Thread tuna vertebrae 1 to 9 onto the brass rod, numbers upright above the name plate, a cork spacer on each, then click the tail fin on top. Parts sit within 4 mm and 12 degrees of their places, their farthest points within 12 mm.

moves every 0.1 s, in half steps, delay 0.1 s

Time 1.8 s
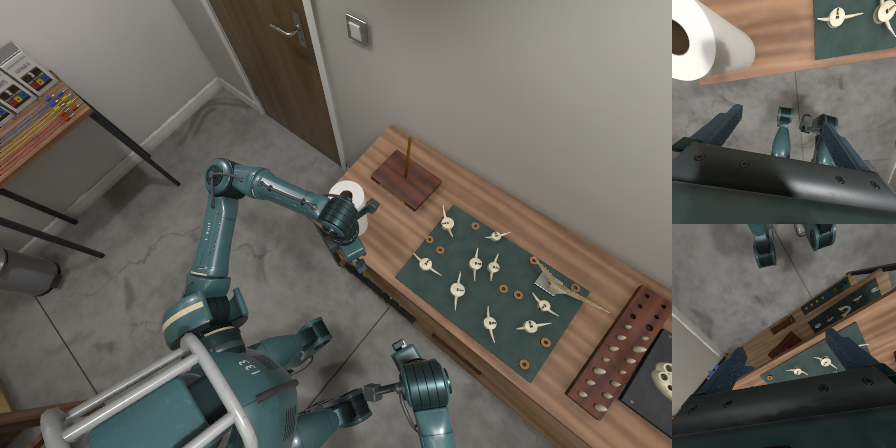C567 R515689238500600499455500589110e521645165 L482695312499600500546500411110e416652344

hold
B501499503
B503496509
B505491518
B508487527
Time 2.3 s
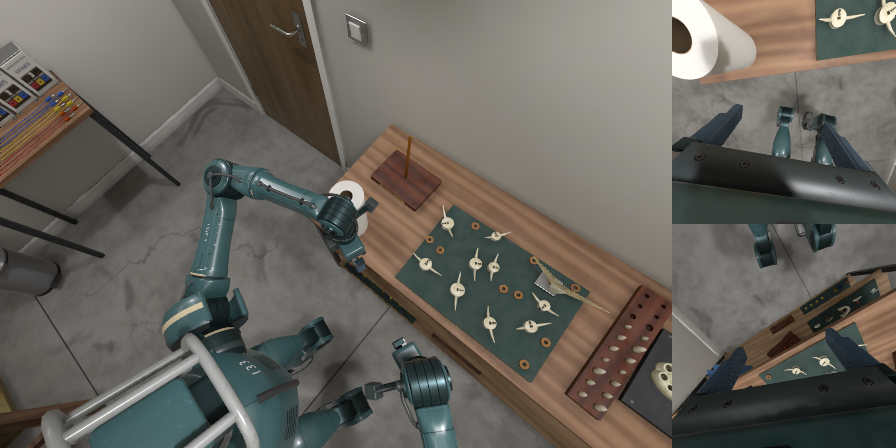C567 R517689240500600499453500588110e524645167 L481695312499600500548500412110e414652343

B511483536
B513480545
B515477552
B518474558
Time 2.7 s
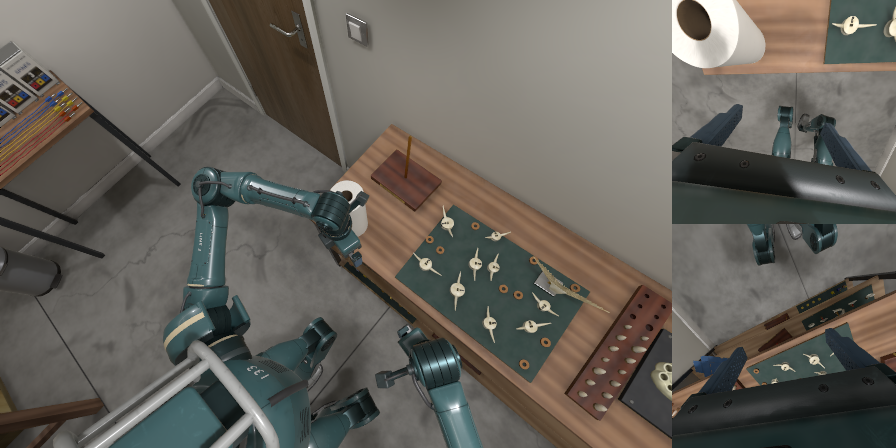C567 R521689248500600499442500581110e538645177 L476695316499600499559500419110e406652337

B520471564
B522469570
B523467574
B524466577
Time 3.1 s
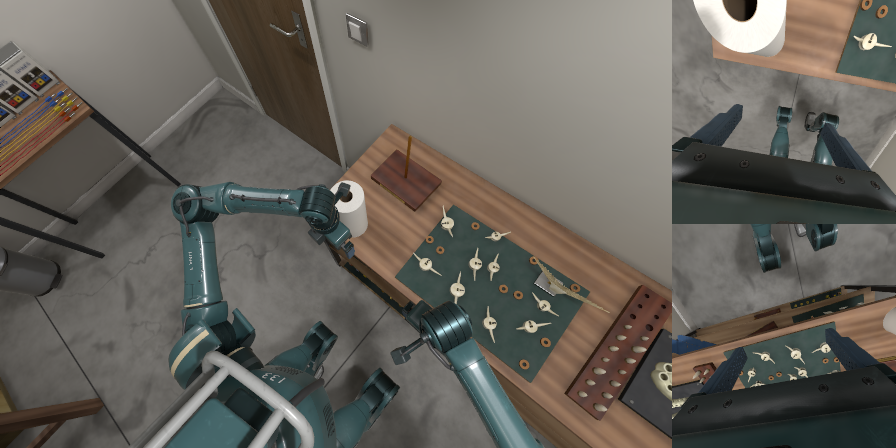C567 R527689263500600499426500567110e559645197 L469695320500600499575500434110e396652326

B524466579
B525465580
B525465580
B525465579
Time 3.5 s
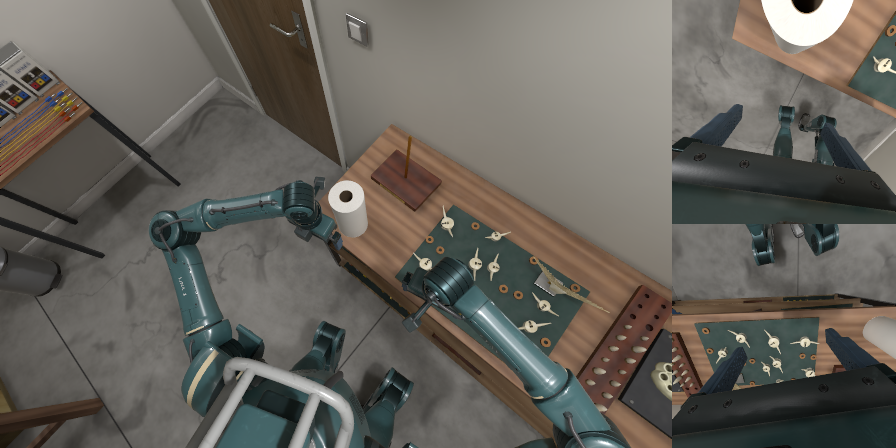C567 R529689282500600499412500547110e576645225 L459695322500600499589500454110e387652310

B524466576
B523468573
B521470569
B519471564
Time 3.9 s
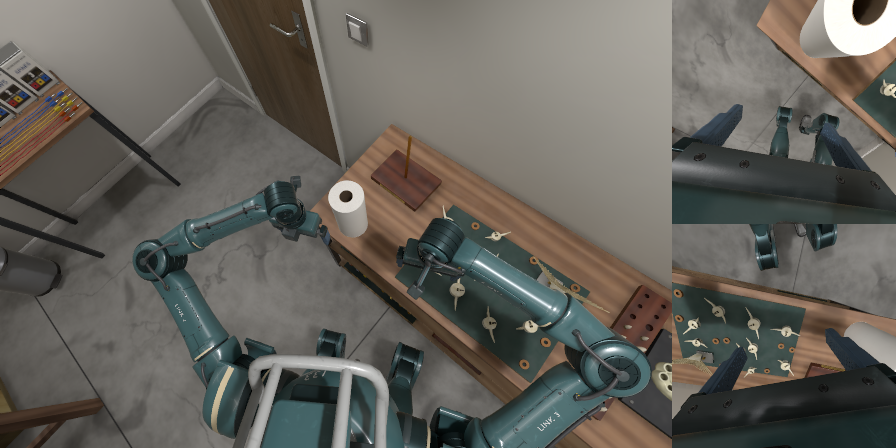C567 R527689299500600499403500526110e586645254 L450695322500600499597500475110e382652294

B517474558
B516477551
B513480544
B510484536
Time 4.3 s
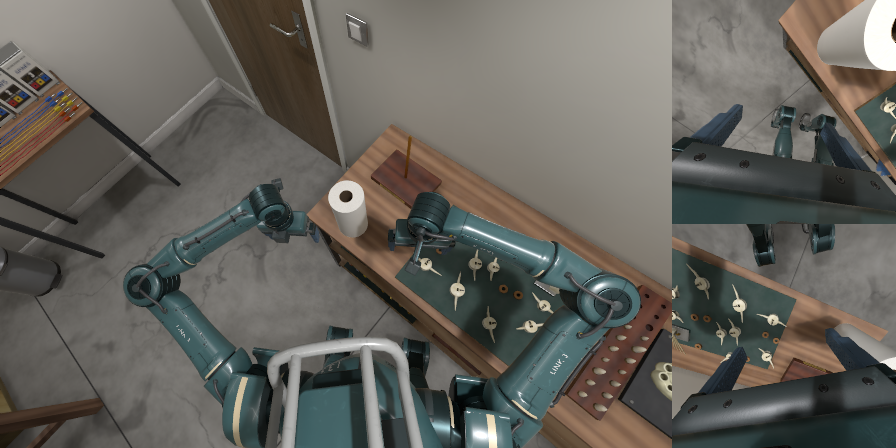C567 R524689311500600499400500510110e589645276 L444695321500600499600500491110e381652282

B508488527
B506492518
B503496509
hold
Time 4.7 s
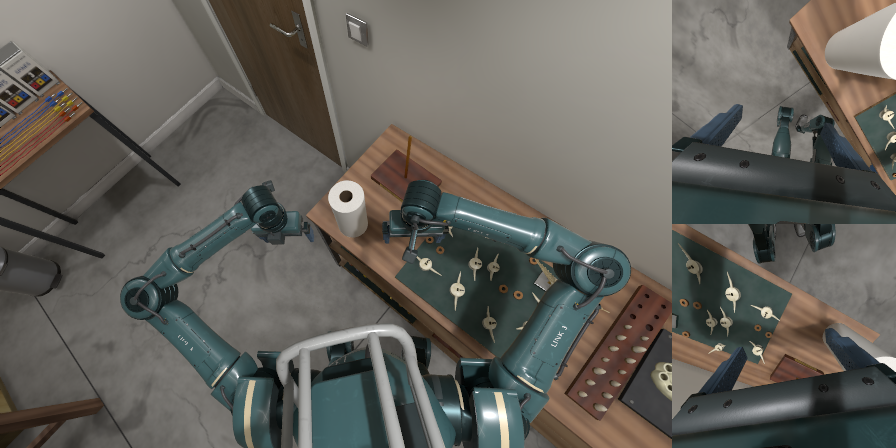C567 R522689315500600499400500504110e589645284 L441695320500600499600500497110e381652278

hold
hold
hold
R510508493494506502460
R521518485485512503460
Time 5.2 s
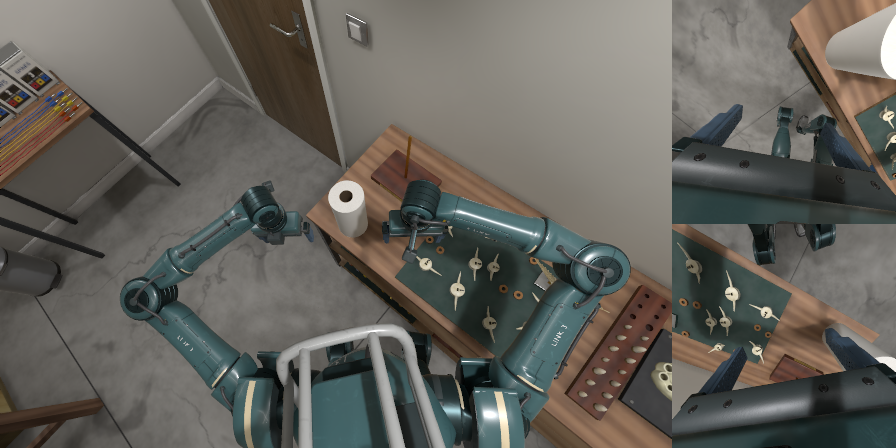C567 R522689314500600499400500504110e589646284 L441695320500600499600500497110e381652278

R531528478479518505460
R538534473476522507460
R539536472473524507467
R539538472473526507500
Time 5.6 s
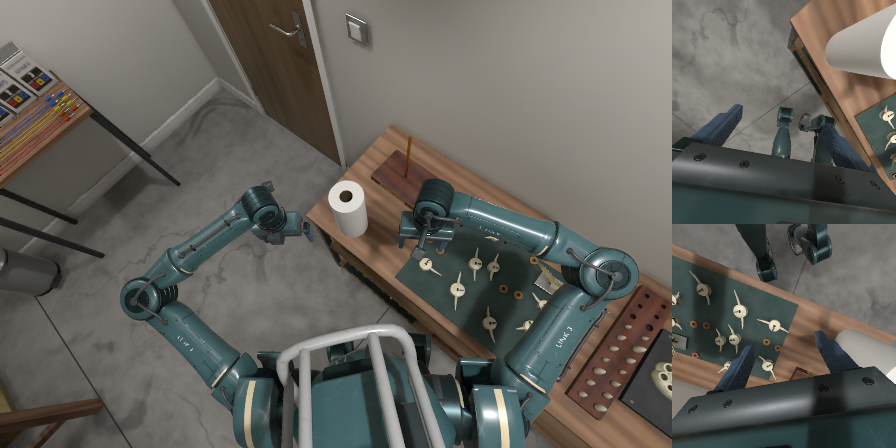C567 R529696309494598483402498519074e597652281 L441695320500600499600500497110e381652278

R539542472474524509500
R539544472473524510500
R538548473473524510500
R537552476475524510500e541534464
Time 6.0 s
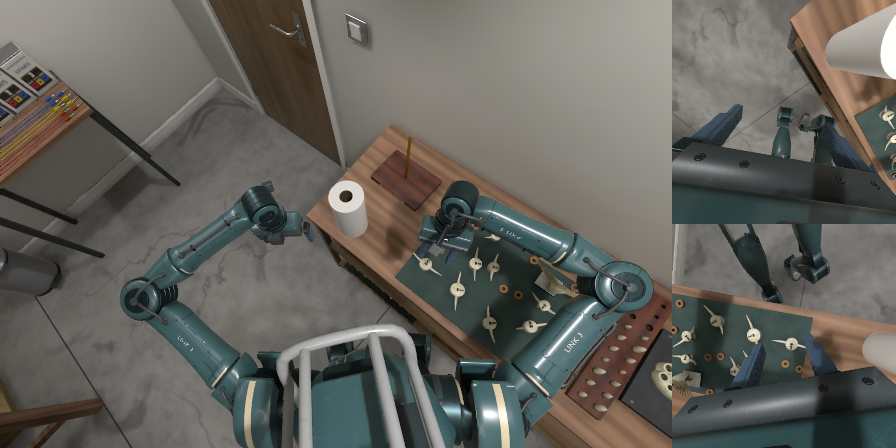C567 R538705303483592465408498538054e606661275 L441695320500600499600500497110e381652278

R537558476476524512500
R536562475476524515500
R537568476476524515500
R535572477478524513500
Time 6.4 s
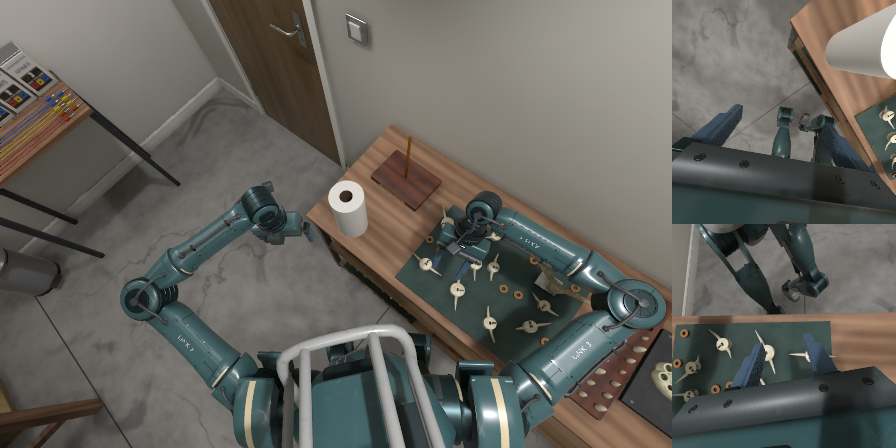C567 R546719298467582454416497555054e615670266 L441695320500600499600500497110e381652278

R535572477479524515500
R535568480479522515500
R526554484484518512500
R516534491490512507500e506508488
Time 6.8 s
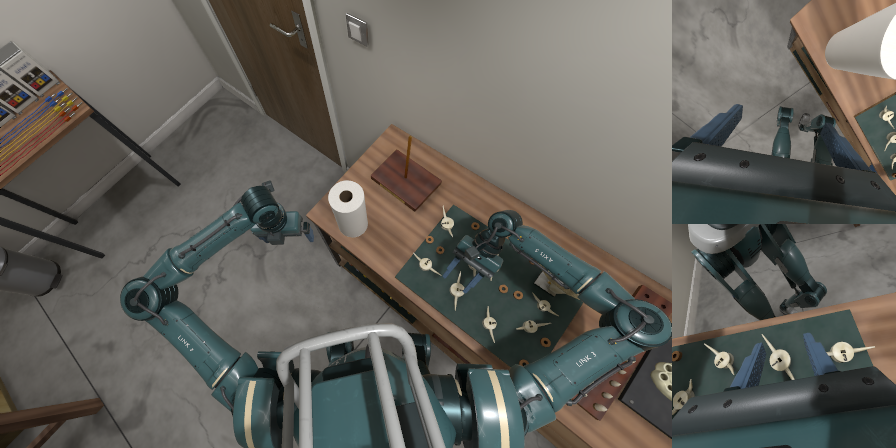C567 R554734293450569448427499569054e619678259 L441695320500600499600500497110e381652278

R507516495
hold
hold
hold
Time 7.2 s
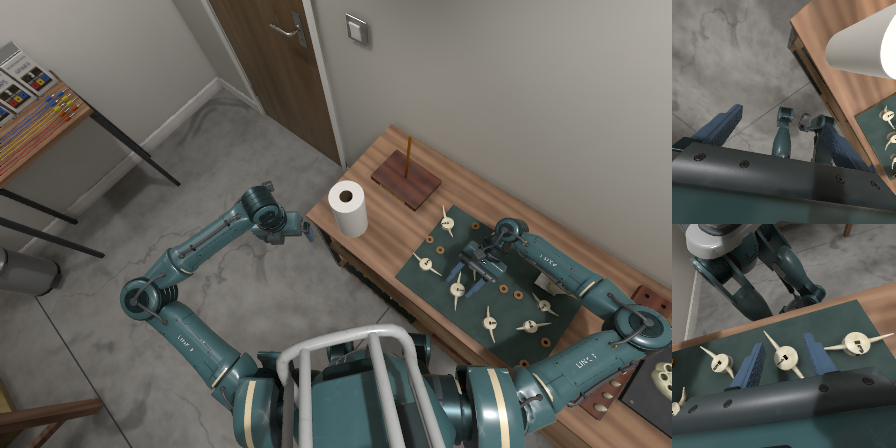C567 R555737292447567448430500571054e620678258 L441695320500600499600500497110e381652278

hold
R503512498
R507528495
R507540495
R503546498
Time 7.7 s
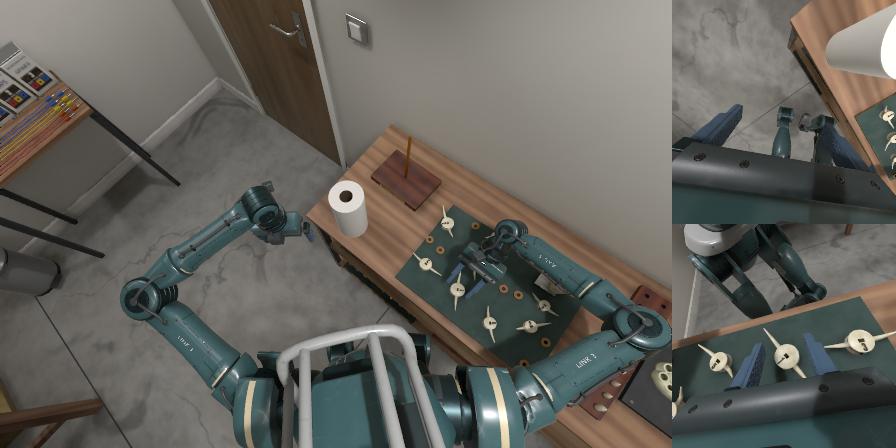C567 R556741291447567448430500571054e620680258 L441695320500600499600500497110e381652278

R502538499
R501524502
R500510500
hold
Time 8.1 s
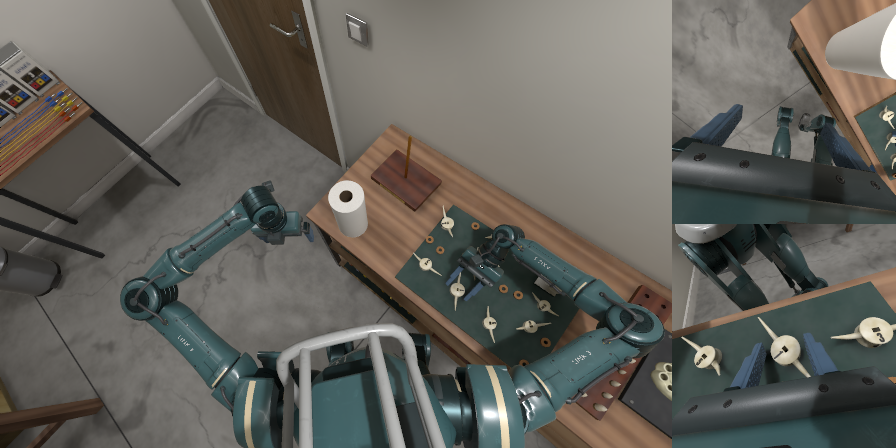C567 R556748291447567448430500571054e619682260 L441695320500600499600500497110e381652278

hold
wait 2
R498498501500500500482
hold
R499498498
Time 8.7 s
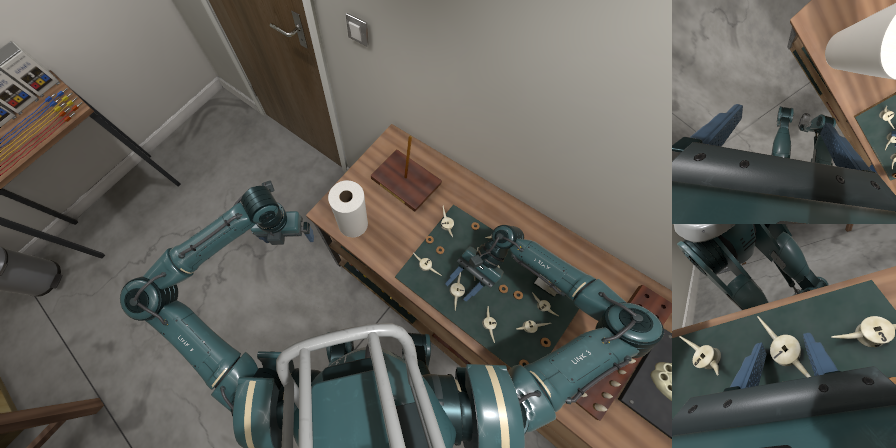C567 R556748291447567448430500571048e619682260 L441695320500600499600500497110e381652278

hold
R500500500
R500498500
R500486500500500500495
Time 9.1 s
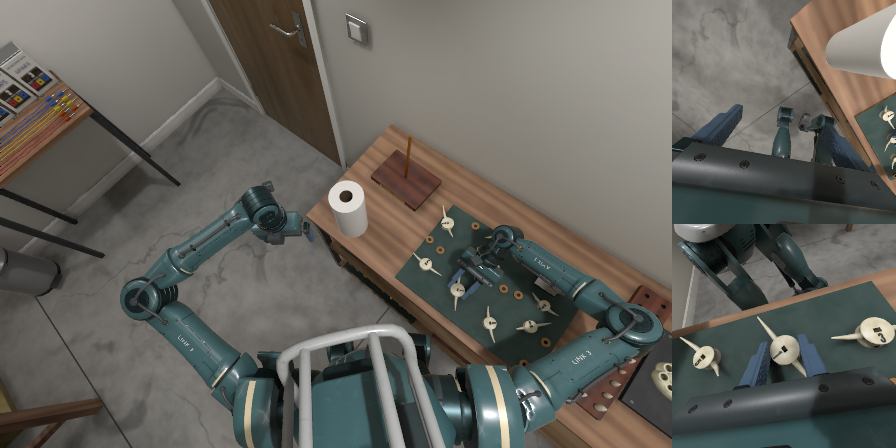C567 R556748291447567448430500571039e619682259 L441695320500600499600500497110e381652278

R498468501500502500500
R493450510500510500500
R486440518500522500500
R480448524498530501500
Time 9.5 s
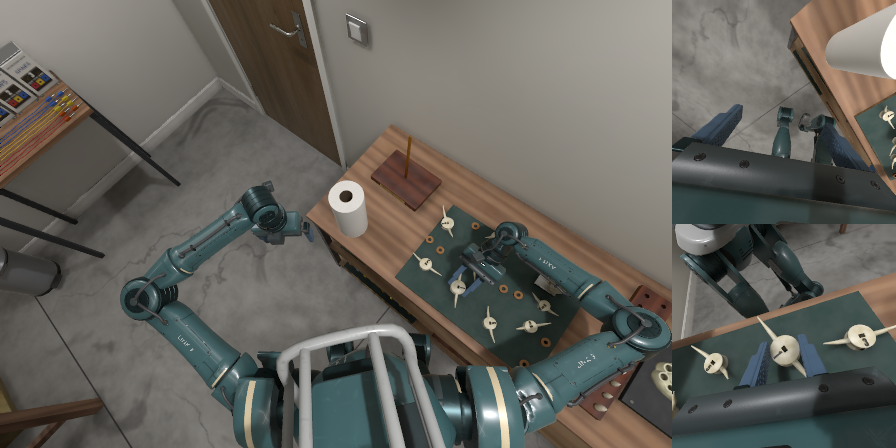C567 R554738293443567453436500577039e621679256 L441695320500600499600500497110e381652278

R476458529498534501500
R476464532500536500500
R476466532500538500500e507486483
R476466532500536500500
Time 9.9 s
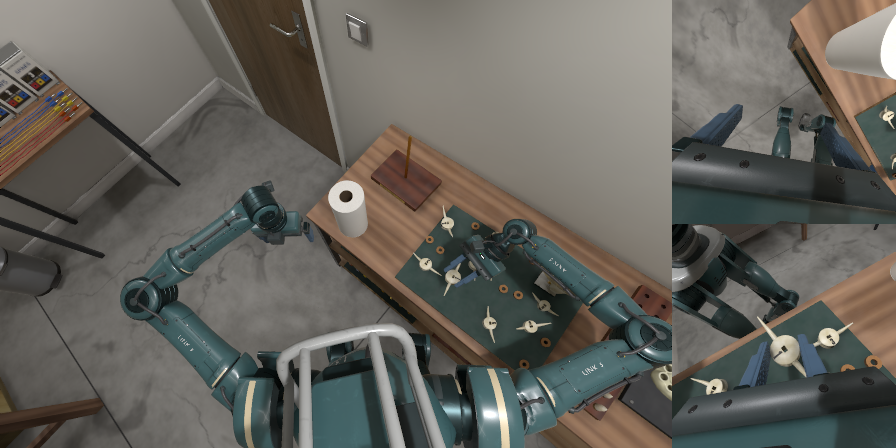C567 R549730299432567470459500591039e622677253 L441695320500600499600500497110e381652278

R478466531500536500500
R478466531501538502500
R478466531501536502500
R479466532500536500500
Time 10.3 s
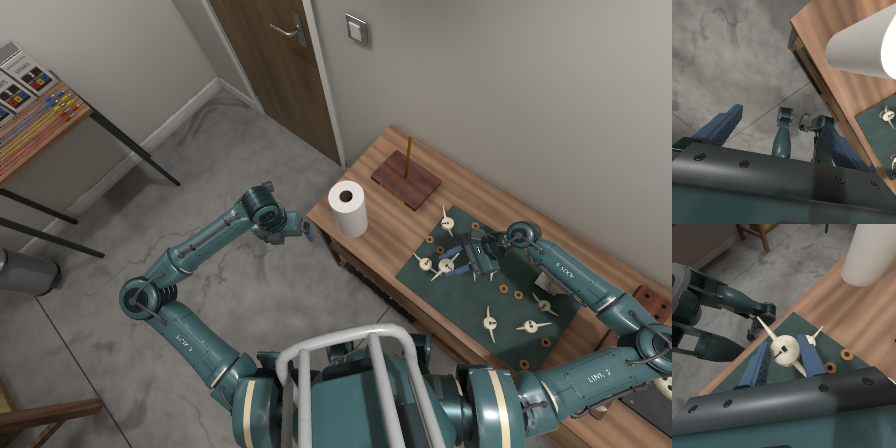C567 R544722306427567490486500599039e623675249 L441695320500600499600500497110e381651278

R479466532498536501500
R480466534500536503500
R480466534500536500500
R481464536500536500500
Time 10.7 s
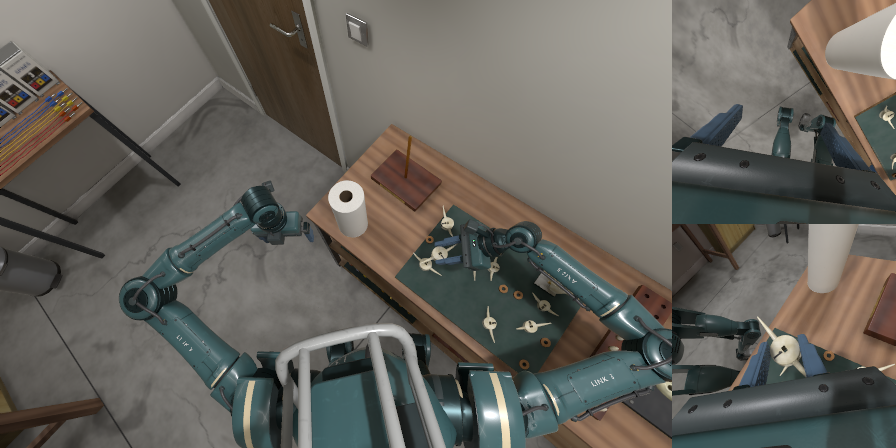C567 R539715314427567510514500599039e624673248 L441695320500600499600500497110e381651278

R482464537500536500500
R482466540500536500500
R481466543500536500500e491474519
R482464544498538501500
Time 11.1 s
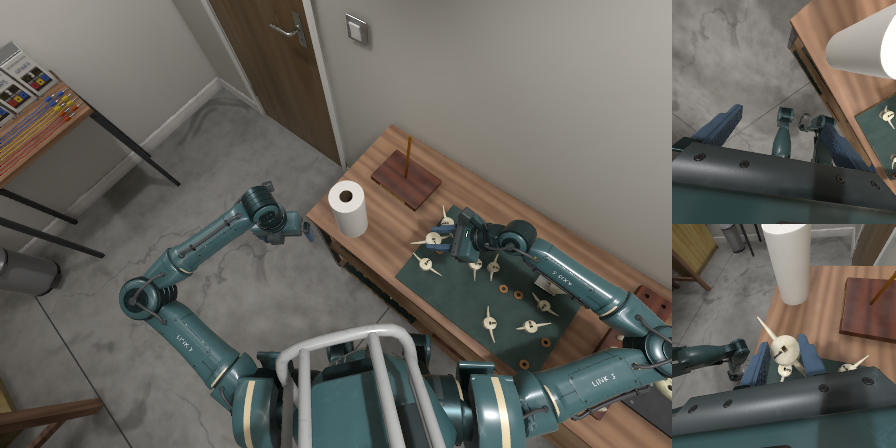C567 R535707323432567530540500591039e622669251 L441695320500600499600500497110e381652278

R484464546498538501500
R484466550500536500500
R485464555500536500500
R487462561500536500500
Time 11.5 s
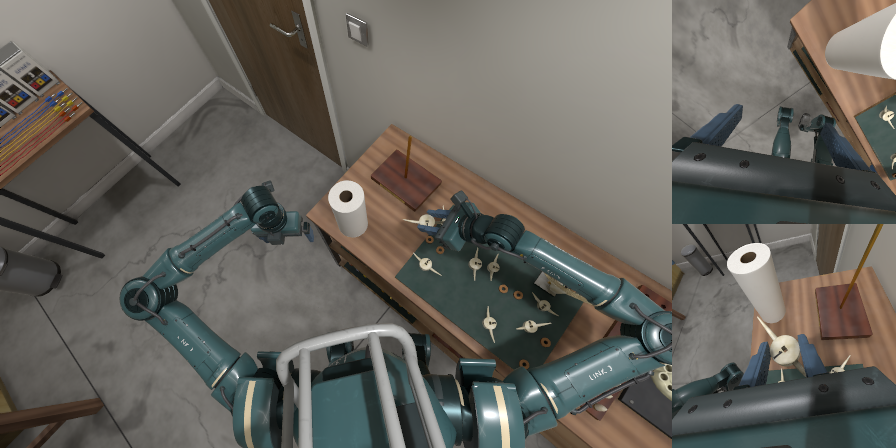C567 R531699334443567547564500577039e618663258 L441695320500600499600500497110e381652278

R486462566500538500500e465456544
R487462575500538500500e457456550
R487462583500536500500e449456553
R489460591501536502500e441456554
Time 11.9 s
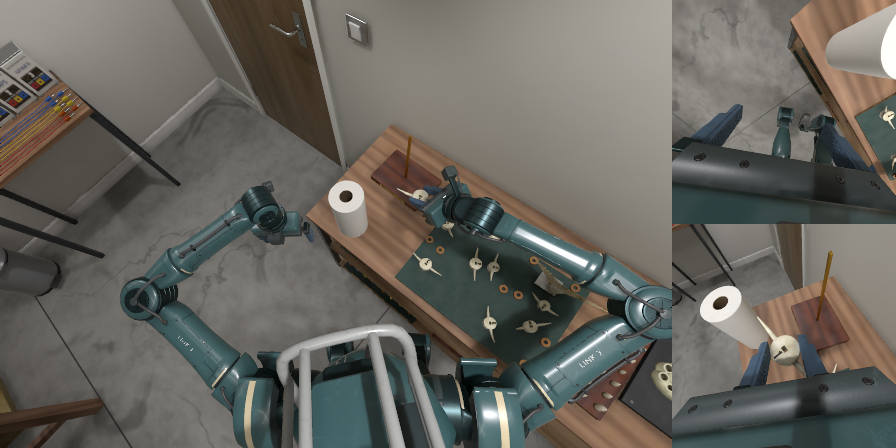C567 R529691351459567561583500556039e609653269 L441695320500600499600500497110e381652278

R491458597501536502500
R492462596500534500500
R492464589500532500500
R494474568500524500500
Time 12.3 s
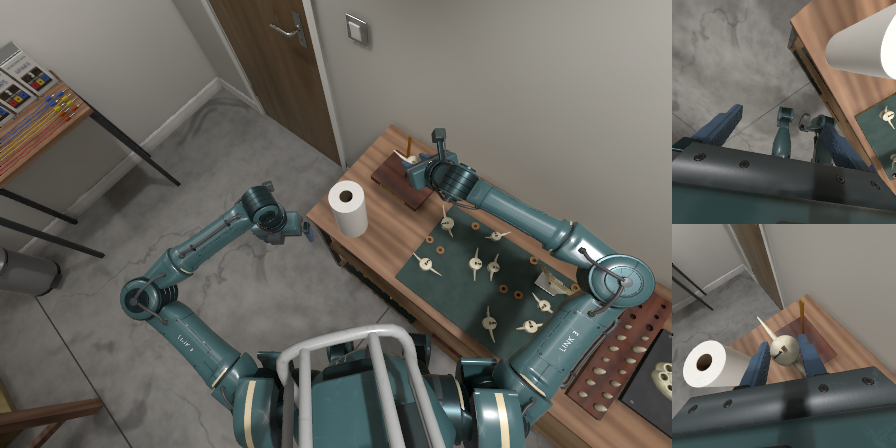C567 R526682371476567570594500533039e594646281 L441695320500600499600500497110e381652278

R497484541500516500500
R501494519
R501498504
R500500500
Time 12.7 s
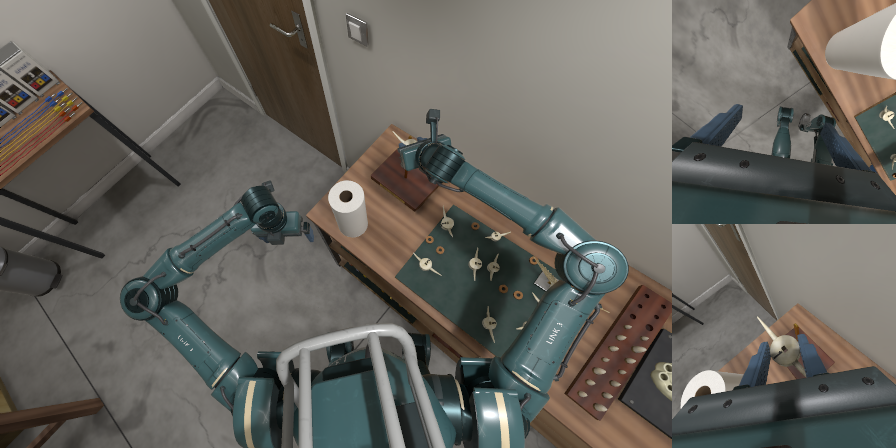C567 R526680377481567572597500526039e589645284 L441695320500600499600500497110e381652278

hold
hold
R502504513
R504508527
R504512544
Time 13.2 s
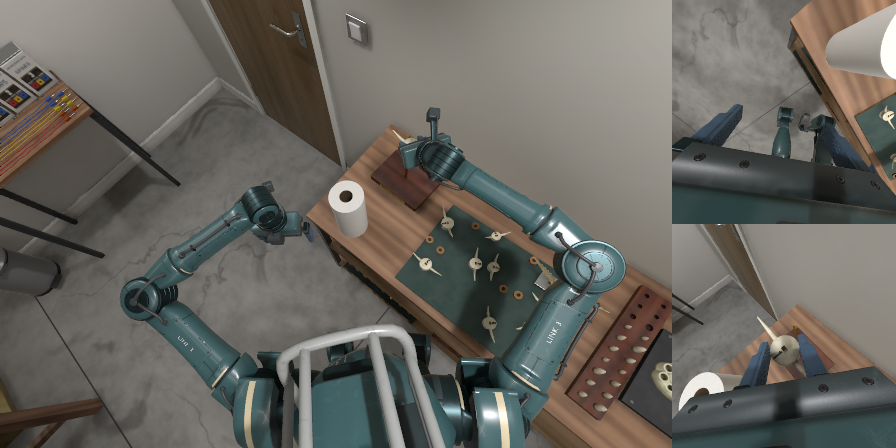C567 R526681380481567571597500526039e587646285 L441695320500600499600500497110e381652278

R506514557
R507516554
R506516540
R503512522503500500500
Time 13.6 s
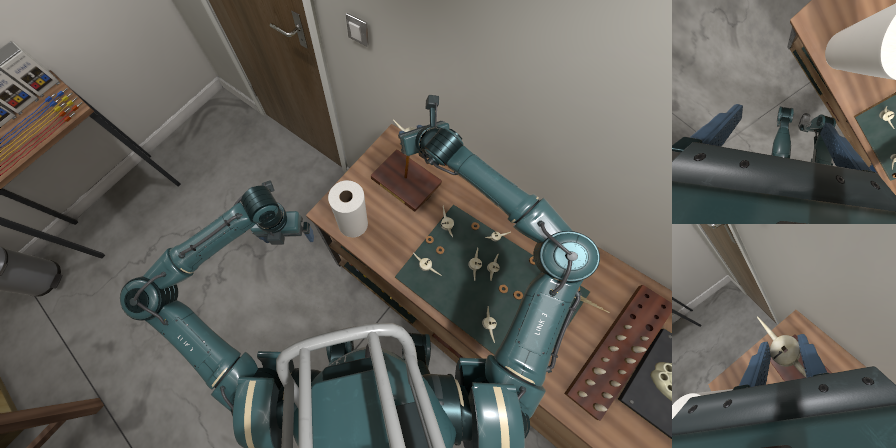C567 R528684391481568571596500526039e582651290 L441695320500600499600500497110e381652278

R501512509
R501512502
R502512499
R502510499
